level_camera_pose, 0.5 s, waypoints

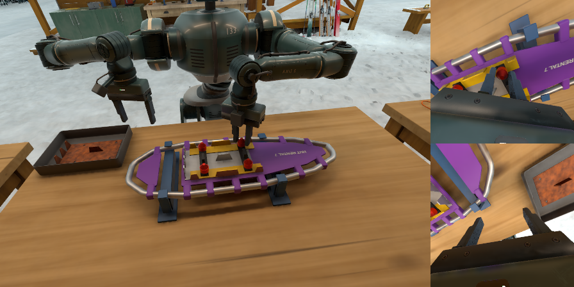R -254 340 546, 1 100 0, -98 1 18, 85. L 63 395 492, 1 100 0, 86 0 -51, 28. Base. Camera 501, -3 64 77, 100 4 0
R437585386501600500402501518085 L516599373501600500586500449028 B500500500

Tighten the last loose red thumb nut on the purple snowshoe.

L516599373501600501580499560028
